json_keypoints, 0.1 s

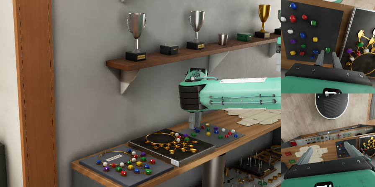R 402 -136 313, 0 0 -100, 0 100 0, 110. L 663 97 50, 0 0 -100, 3 100 0, 27. Camera -387 1483 671, 68 -68 -27, -71 -71 2
{"right": {"points": [402.2, -135.8, 432.7, 401.9, -200.9, 312.8, 402.1, -70.9, 312.7]}, "left": {"points": [662.7, 96.4, 169.6, 663.2, 120.3, 49.7, 661.9, 73.3, 49.6]}}

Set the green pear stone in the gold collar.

{"right": {"points": [401.9, -135.7, 432.6, 401.7, -200.8, 312.6, 401.9, -70.8, 312.5]}, "left": {"points": [663.8, 96.8, 168.8, 664.3, 119.9, 48.7, 662.9, 72.9, 48.8]}}
